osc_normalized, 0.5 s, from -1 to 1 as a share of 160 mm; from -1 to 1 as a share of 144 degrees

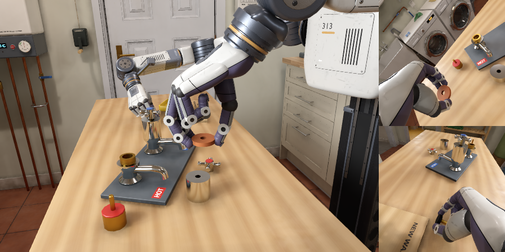R 538 -409 30, -44 24 -87, 48 88 0, 9, tips 16 28 124, 16 61 125, 7 44 63, -10 41 57, -22 41 51. L 717 187 202, 0 0 -100, -77 64 0, 27, tips 15 -25 124, 24 -67 125, 6 -67 126, -10 -43 57, -22 -42 51. Base. Camera 930 524 368, -46 -81 -35, -86 51 -4

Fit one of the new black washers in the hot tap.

[0.146, 0.101, 0.127, -0.201, -0.060, -0.116, 1.00, 0.000, 0.000, 0.000, 0.000, 0.000, 0.000, 0.000, 0.000, 0.000, -0.006, 0.011, -0.005, 0.000, 0.000, 0.000, 0.000, 0.000, 0.000, 0.000, 0.000, 0.000, 0.76, 0.000, 0.000, 0.000, 0.000, 0.000, 0.000, 0.000, 0.000, 0.000, 0.000, 0.000, 0.000, 0.000, 0.000, 0.000, 0.000, 0.000, 0.000]
